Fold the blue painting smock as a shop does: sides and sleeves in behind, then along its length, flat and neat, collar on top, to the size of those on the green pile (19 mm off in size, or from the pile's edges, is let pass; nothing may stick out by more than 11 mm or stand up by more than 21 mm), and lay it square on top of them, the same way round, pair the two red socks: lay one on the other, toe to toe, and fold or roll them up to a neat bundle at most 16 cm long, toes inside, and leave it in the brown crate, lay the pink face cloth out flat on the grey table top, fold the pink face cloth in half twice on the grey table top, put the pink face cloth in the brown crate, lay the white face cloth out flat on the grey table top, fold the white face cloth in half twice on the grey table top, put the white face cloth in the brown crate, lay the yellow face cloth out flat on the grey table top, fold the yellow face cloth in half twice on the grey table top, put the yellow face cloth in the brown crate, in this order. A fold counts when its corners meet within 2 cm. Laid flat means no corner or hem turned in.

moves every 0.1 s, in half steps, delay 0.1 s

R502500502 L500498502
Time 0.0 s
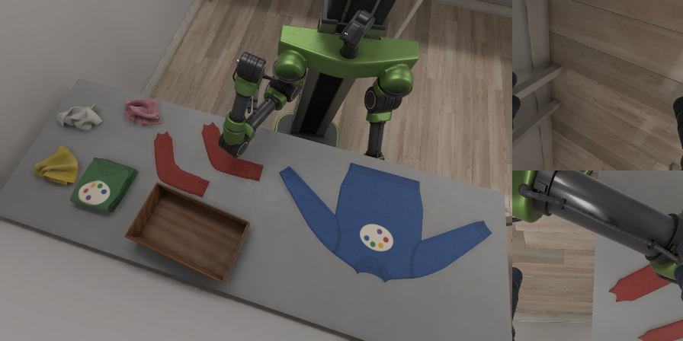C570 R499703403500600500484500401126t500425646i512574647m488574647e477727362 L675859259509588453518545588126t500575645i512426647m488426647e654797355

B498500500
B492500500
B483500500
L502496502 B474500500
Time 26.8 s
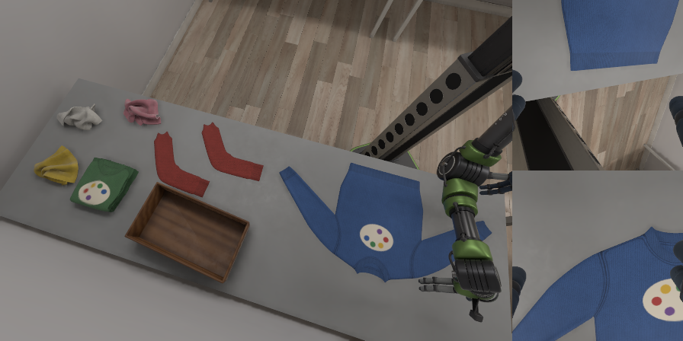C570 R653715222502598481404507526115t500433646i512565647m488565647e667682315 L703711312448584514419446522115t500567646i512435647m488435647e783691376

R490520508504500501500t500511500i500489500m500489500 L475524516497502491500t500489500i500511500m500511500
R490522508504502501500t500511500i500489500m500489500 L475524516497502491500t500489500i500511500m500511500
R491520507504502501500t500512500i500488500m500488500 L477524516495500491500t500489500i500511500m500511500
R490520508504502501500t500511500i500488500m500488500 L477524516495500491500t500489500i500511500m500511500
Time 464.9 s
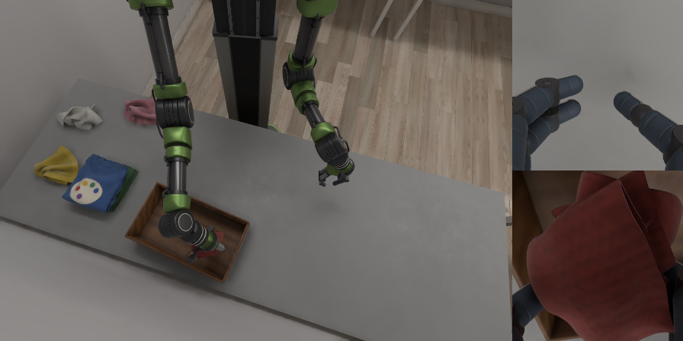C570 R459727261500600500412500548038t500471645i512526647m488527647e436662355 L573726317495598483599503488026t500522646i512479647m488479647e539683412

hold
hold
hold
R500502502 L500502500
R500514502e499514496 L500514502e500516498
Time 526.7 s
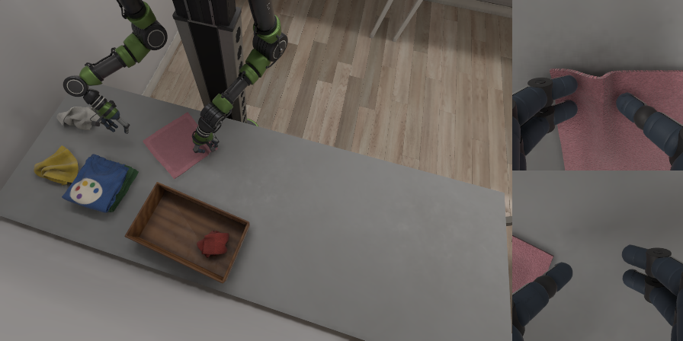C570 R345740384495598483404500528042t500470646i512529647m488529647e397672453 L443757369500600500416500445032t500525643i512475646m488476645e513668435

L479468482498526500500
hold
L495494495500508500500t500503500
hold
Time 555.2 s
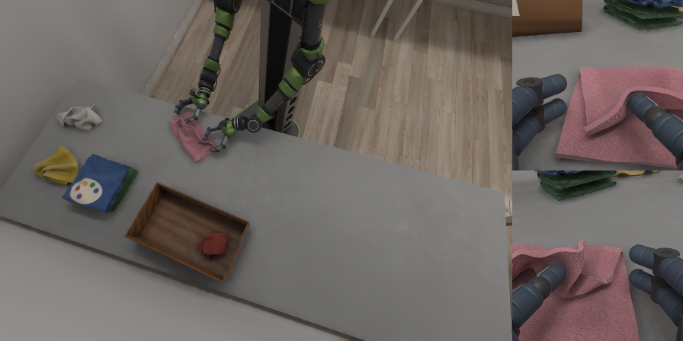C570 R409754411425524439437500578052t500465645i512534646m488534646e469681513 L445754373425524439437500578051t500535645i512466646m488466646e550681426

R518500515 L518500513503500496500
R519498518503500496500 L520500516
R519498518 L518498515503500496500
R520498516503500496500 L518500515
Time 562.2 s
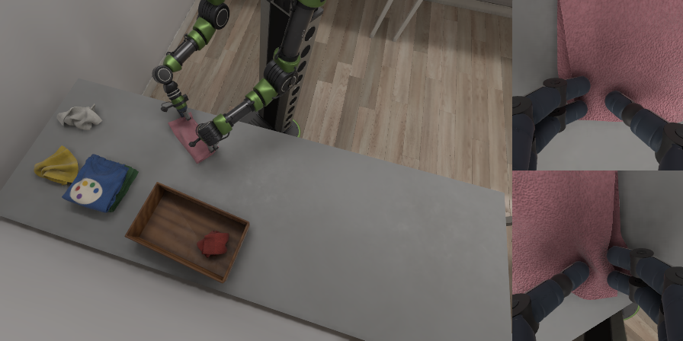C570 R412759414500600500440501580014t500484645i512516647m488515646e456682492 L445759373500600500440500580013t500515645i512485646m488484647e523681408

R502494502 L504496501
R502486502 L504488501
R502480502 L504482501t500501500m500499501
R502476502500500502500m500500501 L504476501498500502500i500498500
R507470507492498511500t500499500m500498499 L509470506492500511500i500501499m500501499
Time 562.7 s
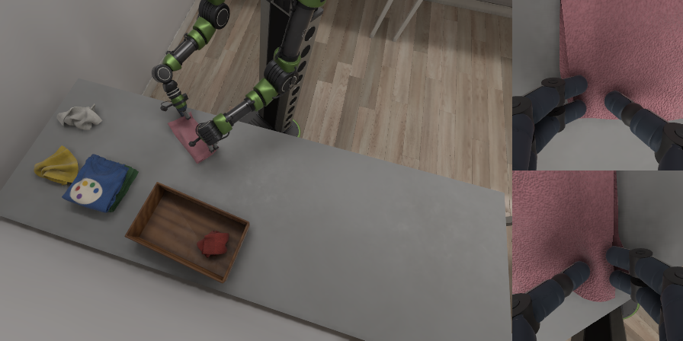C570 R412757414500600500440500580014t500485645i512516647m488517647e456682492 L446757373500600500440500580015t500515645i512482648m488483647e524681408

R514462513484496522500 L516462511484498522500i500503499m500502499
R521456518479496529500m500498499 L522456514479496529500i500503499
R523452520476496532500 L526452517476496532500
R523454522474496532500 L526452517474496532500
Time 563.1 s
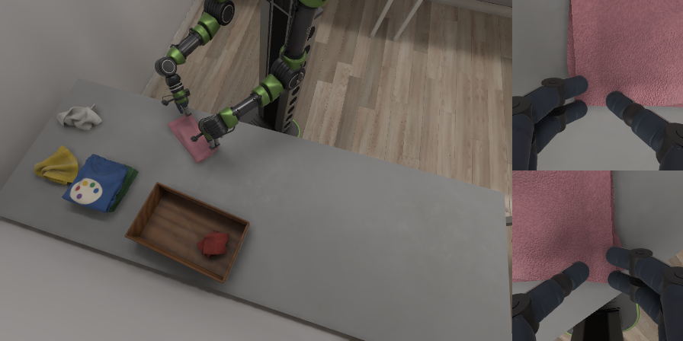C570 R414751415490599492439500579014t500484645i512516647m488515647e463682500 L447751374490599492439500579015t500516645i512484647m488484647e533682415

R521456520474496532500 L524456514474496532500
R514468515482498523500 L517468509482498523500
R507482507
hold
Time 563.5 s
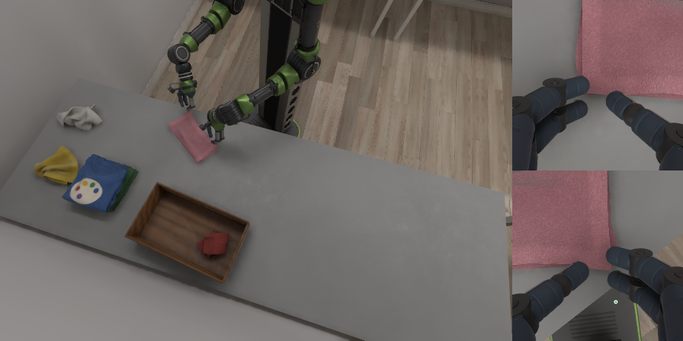C570 R417743419472593477437500578014t500484645i512516647m488515647e472680513 L451743376472593478437500578014t500516645i512485647m488485647e547681425

L500500500
hold
Rt500497500i500502500m500503500 L504498501
R509496483505500493500t500489500i500511500m500511500 L516490491498500502500
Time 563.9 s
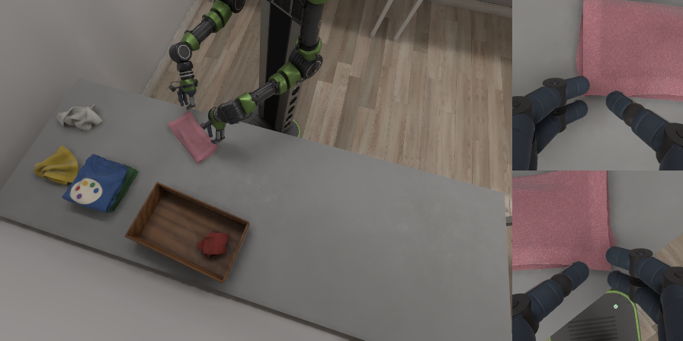C570 R417743418471593476437500578014t500484645i512516647m488515647e473680514 L451743376471593477437500578014t500516645i512485647m488485647e548681426

R519492461511500486500t500481500i500519500m500519500 L532482477
R526488442516500478500t500482500i500518500m500518500 L543476465
R528488434518500477500 L548472460498500502500
R528486432521500475500 L548472458
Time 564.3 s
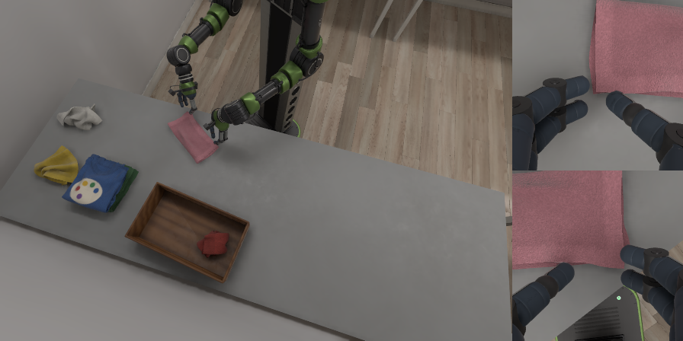C570 R420741412479596483437500578049t500466645i512532647m488532647e466682506 L457739371470592476437500578014t500516645i512485647m488485647e548681429

R528488434521500475500 L550472458498500502500
R528488434519500475500 L548472460
R529488436518500477500 L550472460498500502500
R529490436513500482500 L545472461
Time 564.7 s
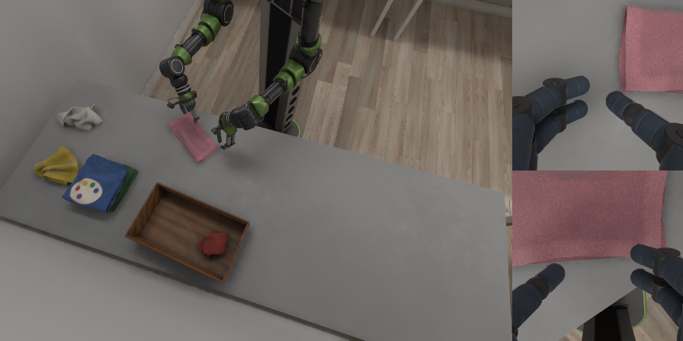C570 R425740401492600494437500578055t500463645i512536647m488536647e459682494 L464735365469592475437500578014t500516645i512485647m488485647e548680431

R531492436 L543476463
R531496436 L539476464498498502500
R531498436 L538478466
R531498436 L538478466
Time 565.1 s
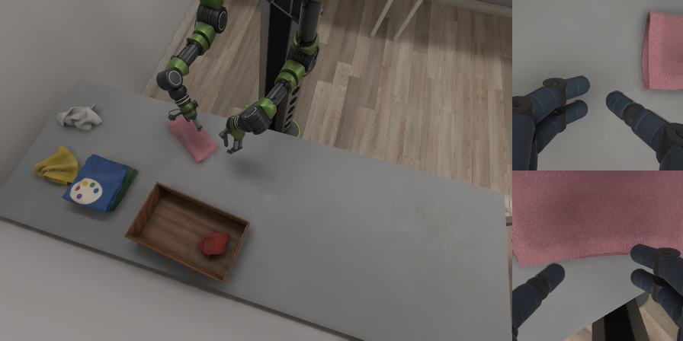C570 R430739389500600500437500578055t500463645i512536647m488536647e454680482 L472731357468591474437500578014t500516645i512485647m488485647e545681432

R529498436 L538478466
R529498438 L539478464
R529498438 L538480466498500500500
R522498455 L529484475
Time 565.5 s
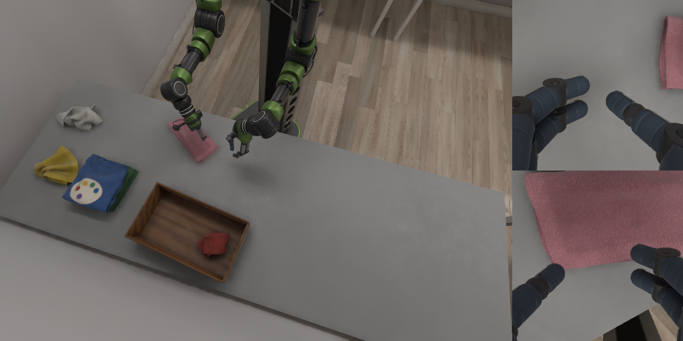C570 R436739378500600500437500578055t500463645i512536647m488536647e453678473 L479727351467591474437500578014t500516645i512485647m488485647e542681431

R512498478
L504496499500500500500
hold
hold
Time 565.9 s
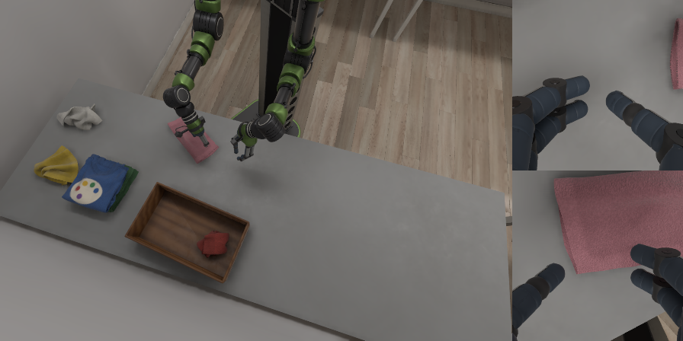C570 R439739371500600500437500578055t500463645i512536647m488536647e452676468 L482725347467591473437500578014t500516645i512485647m488485647e541681430

hold
hold
R502502502 L502502502
R502514502e500514500 L502512502e500514500
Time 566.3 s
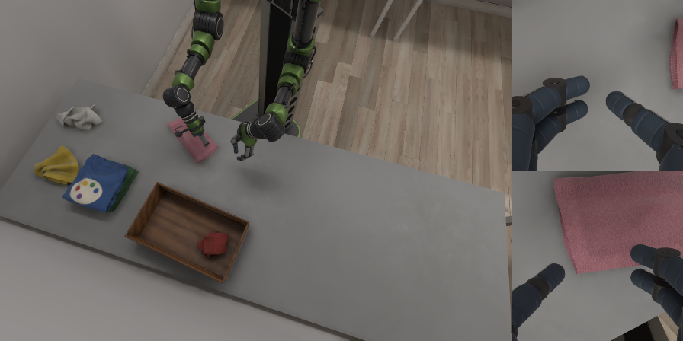C570 R438739372500600500437500578055t500463645i512536647m488536647e452676468 L482725348467591473437500578014t500516645i512485647m488485647e541681430

R502530502e500532498 L502530502e500532498
R500548502e500546498 L500548502e500546498
R500558502e498550498 L500558502e500550500
R500558502e498550498 L500558502e500550500
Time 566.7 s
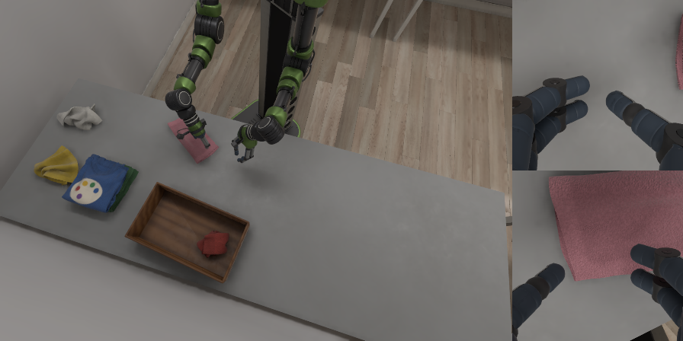C570 R439745372500600500437500578055t500463645i512536647m488536647e453681468 L482731348467591473437500578014t500516645i512485647m488485647e541686430

R502552502e500550500 L502552502e500550500
R502540502e500550500 L502540502e500550498
R502524502e500540500 L502524502e500540498
R500510502
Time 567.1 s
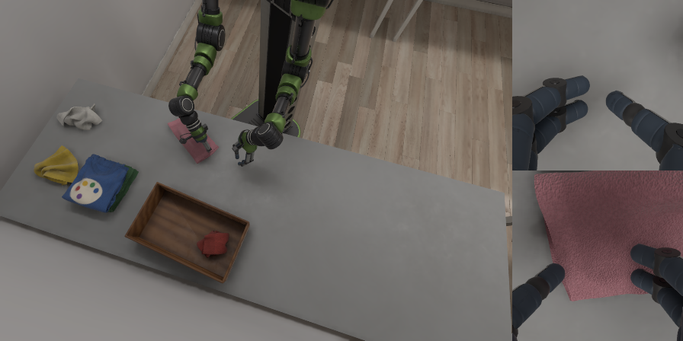C570 R439754372500600500437500578055t500463645i512536647m488536647e453690468 L482741348467591473437500578014t500516645i512485647m488485647e541695430

hold
L500500502
hold
hold
R500506502
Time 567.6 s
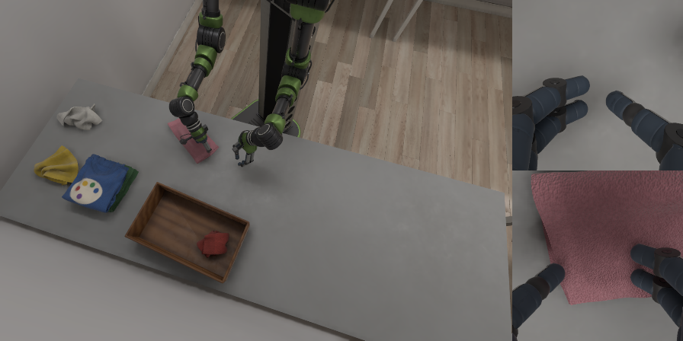C570 R438755372500600500437500578055t500463645i512536647m488536647e452692468 L482741348467591473437500578014t500516645i512485647m488485647e541697430

R500510502
R500514502
R499516504
R499516504
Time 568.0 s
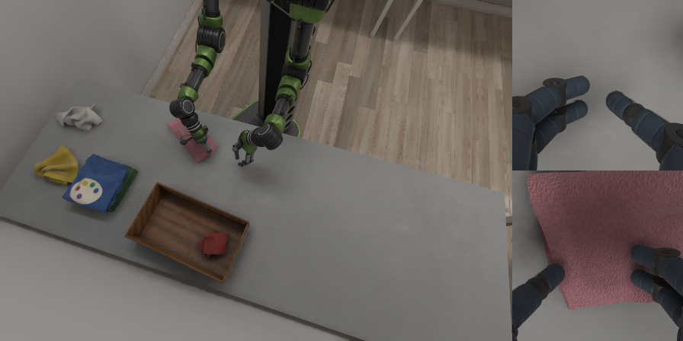C570 R438757372500600500437500578055t500463645i512536647m488536647e452692468 L482741348467591473437500578014t500516645i512485647m488485647e541697430

R500514502
R500510502
hold
hold
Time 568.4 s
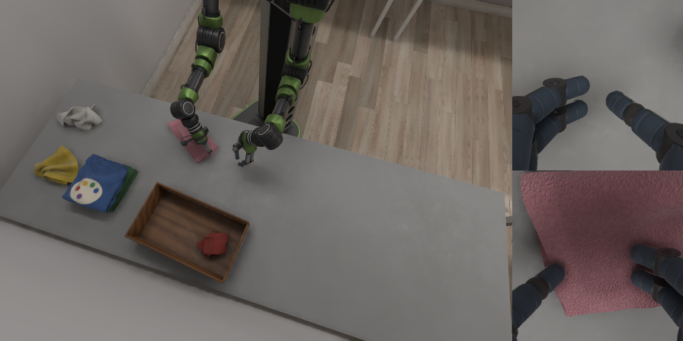C570 R438759372500600500437500578055t500463645i512536647m488536647e452692467 L482741348467591473437500578014t500516645i512485647m488485647e541697430

hold
R499504504t500505500i500495500m500495500
R497504506
R496504510i500495500
R496504510t500505500i500495500m500495500
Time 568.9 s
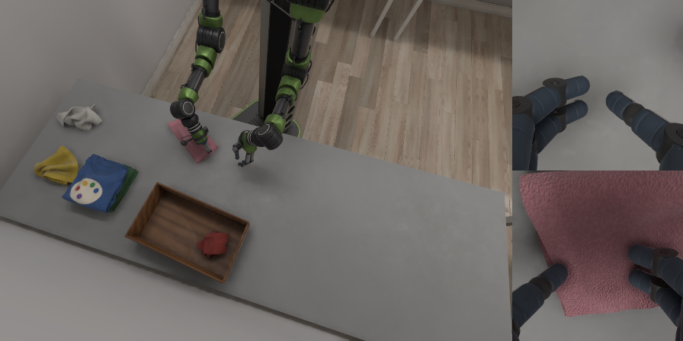C570 R438759372500600500437500578049t500467645i512532647m488532646e452692468 L482741348467591473437500578014t500516645i512485647m488485647e541697430

R496504510t500505500i500495500m500495500
R496504510i500495500m500495500
R496504510t500505500i500495500m500495500
R494504509t500505500i500495500m500495500
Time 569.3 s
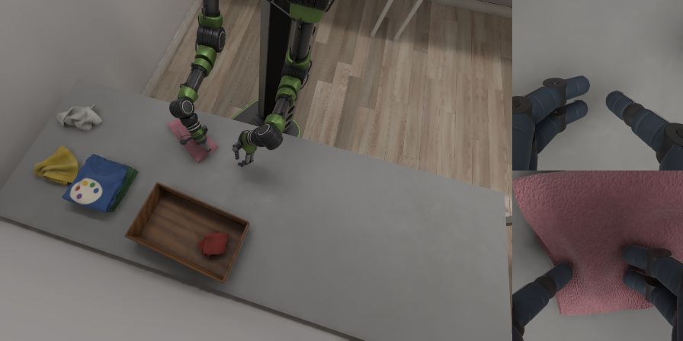C570 R437759373500600500437500578040t500471645i512528647m488528646e452693468 L482741348467591473437500578014t500516645i512485647m488485647e541697430

R494504509t500505500i500495500m500495500
R494502509t500505500i500495500m500496500
R496502510t500505500i500495500m500496500
R496504510t500505500i500495500m500496500
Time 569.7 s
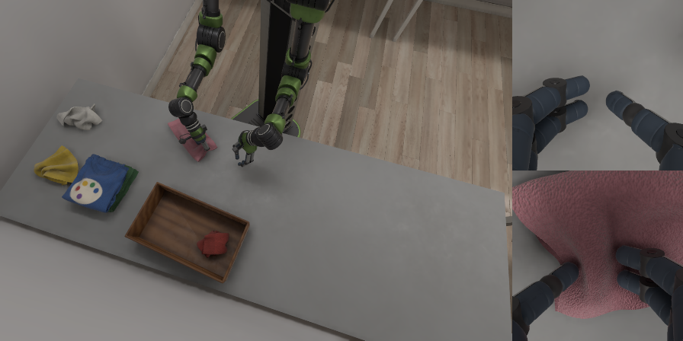C570 R436759374500600500437500578030t500476645i512523646m488523646e452693469 L482741348467591473437500578014t500516645i512485647m488485647e541697430

R494504509t500505500i500496500m500496500
R494502509t500505500i500496500m500496500
R496502510t500505500i500496500
R496504510t500505500i500496501m500497501
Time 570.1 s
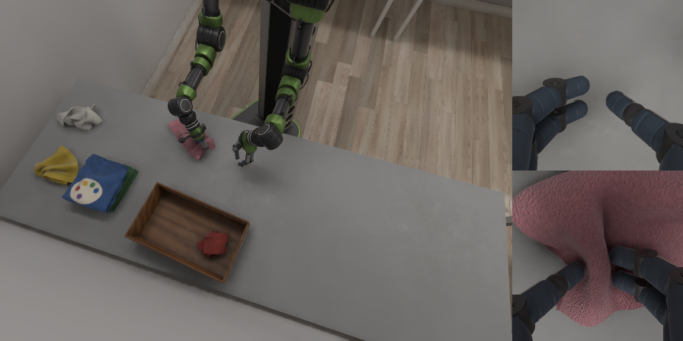C570 R435759375500600500437500578019t500481645i512518646m488518646e452693470 L482741348467591473437500578014t500516645i512485647m488485647e541697430

R496504510t500505500i500496501m500497501
R496502511t500505500i500496500m500497501
R496504511t500506500i500495500m500496500
R496504510t500506499i500495500m500495500
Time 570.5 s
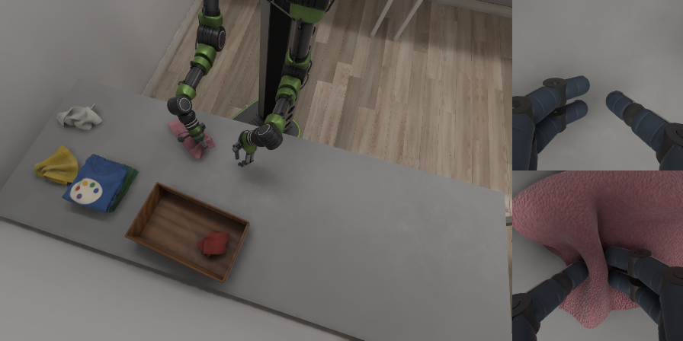C570 R434759376500600500437500578013t500484646i512514647m488515647e452693471 L482741348467591473437500578014t500516645i512485647m488485647e541697430

Rt500502499i500495500m500495500
Ri500494500m500495500
Ri500493499m500494500
Ri500493499m500494499
Rt500502499i500498499m500493499
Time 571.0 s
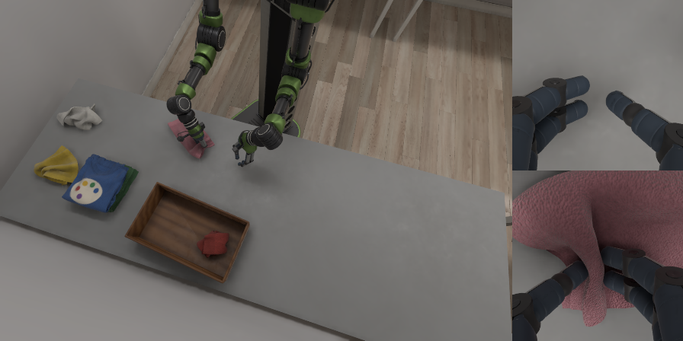C570 R434759377500600500437500578010t500483646i512510648m488510647e452694471 L482741348467591473437500578014t500516645i512485647m488485647e541697430

Rm500493499
hold
Ri500498499m500498499
Rt500512495i500490496m500491496
Rt500521490i500483493m500484492
Rt500528485i500478489m500479488
Rt500526486m500480489
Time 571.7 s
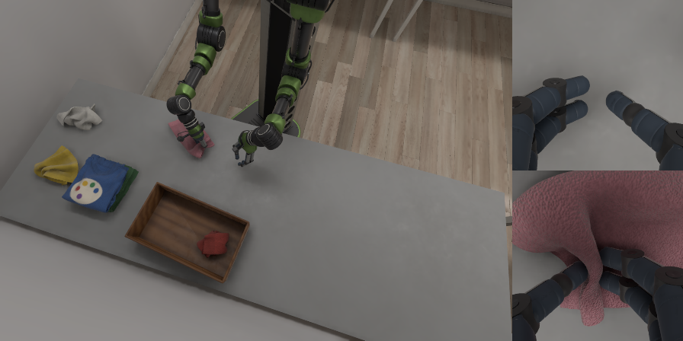C570 R434759377500600500437500578005t500485645i512509646m488507646e452694471 L482741348467591473437500578014t500516645i512485647m488485647e541697430

Rt500525487i500480490
Rm500481490
R501502504
R499494506493500495500
R497486508486500489500
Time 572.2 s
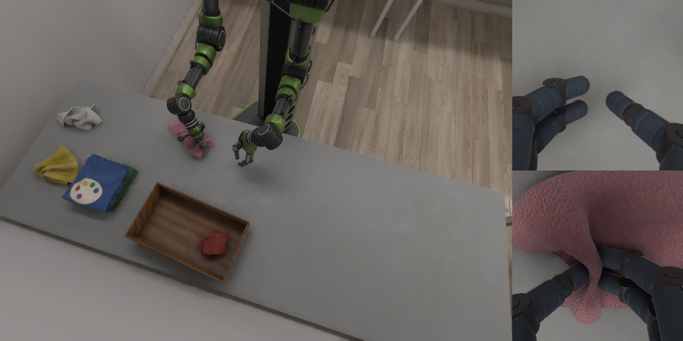C570 R434759377500600500437500578004t500486644i512508646m488506646e452694471 L482741348467591473437500578014t500516645i512485647m488485647e541697430

R497480508480500484500
R497478508477500482500
R494478511477500482500
R492480513477500482500
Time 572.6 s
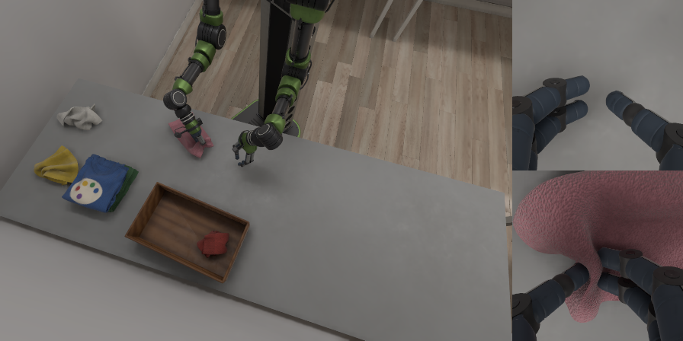C570 R434756378510599488438516577003t500486644i512507646m488506646e452695476 L482741348467591473437500578014t500516645i512485647m488485647e541697430

R489484516479500482500
R489484516479500482500
R489484516477500482500
R489486516476500484500
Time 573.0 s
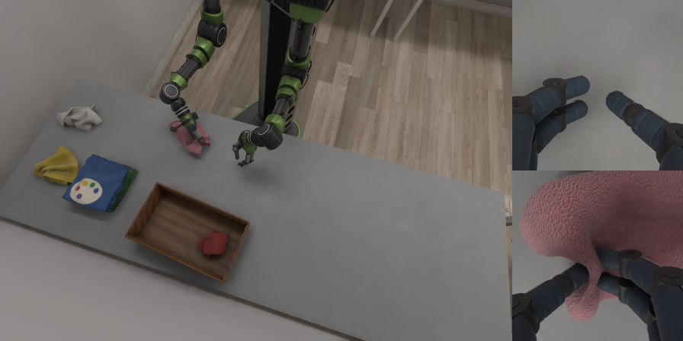C570 R432752380520595475441533574003t500486644i512507645m488506645e452696481 L482741348467591473437500578014t500516645i512485647m488485647e541697430

R487488518477500482500
R484490522477500482500
R481492525475500479500m500482491
R479494527475500481500
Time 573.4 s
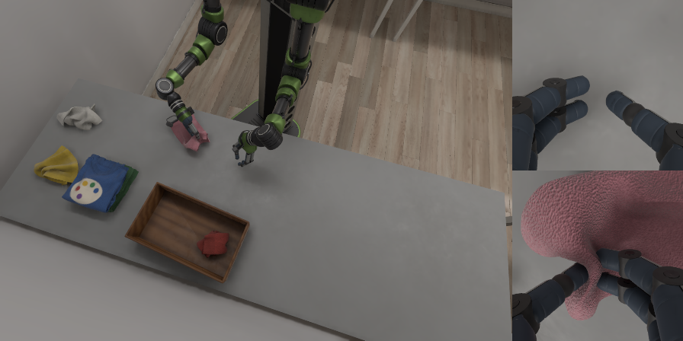C570 R429750383531587462445549568003t500486644i512506645m488505645e452697485 L482741348467591473437500578014t500516645i512485647m488485647e541697430

R479494527475500481500
R481494525477500482500
R489496518484500487500
hold
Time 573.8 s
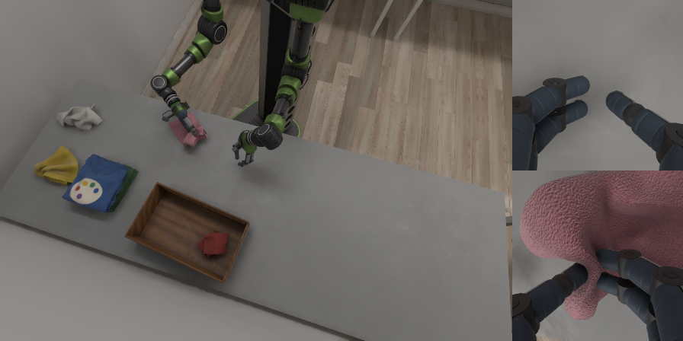C570 R426749387541575448453566559003t500486645i512506645m488505645e451697488 L482741348467591473437500578014t500516645i512485647m488485647e541697430

hold
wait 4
R502500502
hold
hold
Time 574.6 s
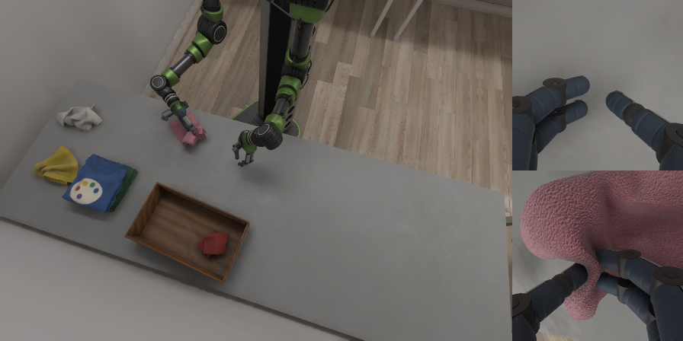C570 R426749387541575448453566558003t500486645i512506645m488505645e451697488 L482741348467591473437500578014t500516645i512485647m488485647e541697430

R494500509493498495500
R489502518488498490500
R481502525482500487500
R481502525482500485500
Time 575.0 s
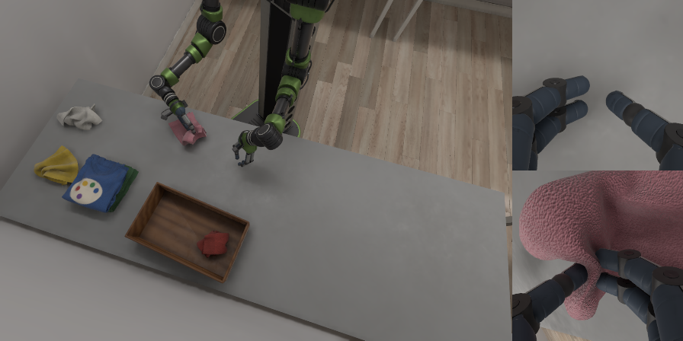C570 R425749389545571445455571555003t500486645i512506645m488505645e450697488 L482741348467591473437500578014t500516645i512485647m488485647e541697430

R481502525482500485500
R481502525482500487500
R484504524484500489500i500483492
R486506522486500489500
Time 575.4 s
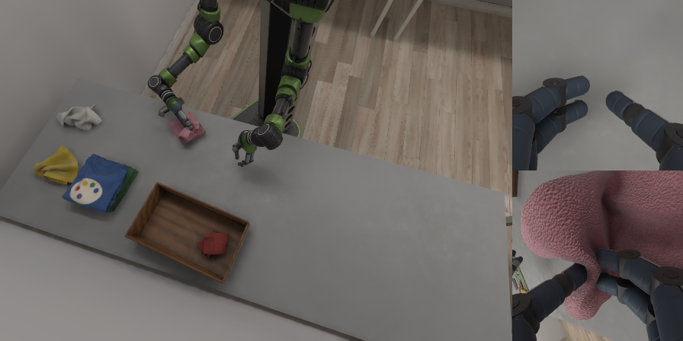C570 R421750393550560438462580546002t500485645i512506645m488505645e448696487 L482741348467591473437500578014t500516645i512485647m488485647e541697430

R486506522488500490500
R486506522490500490500
R486508522490500490500
R486506520489500492500
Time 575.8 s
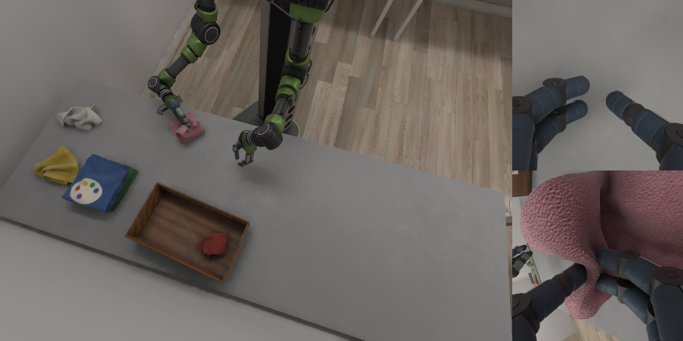C570 R418751397554552433468586540002t500485645i512505645m488504645e444696486 L482741348467591473437500578014t500516645i512485647m488485647e541697430

hold
R497502508496498497500
hold
hold
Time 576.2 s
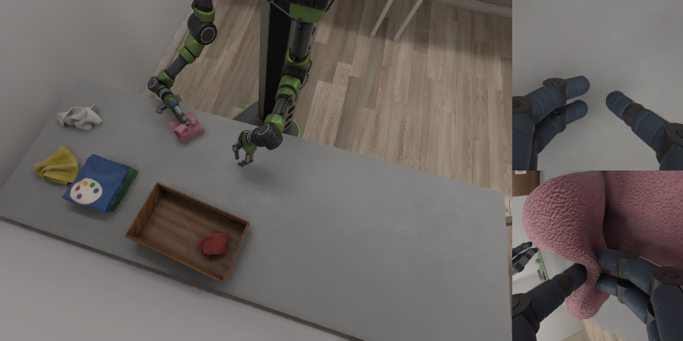C570 R417752399556547432470588536002t500485645i512505645m488504645e441695485 L482741348467591473437500578014t500516645i512485647m488485647e541697430

R502498500
hold
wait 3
R497500506500496500500
R492500511500490500500
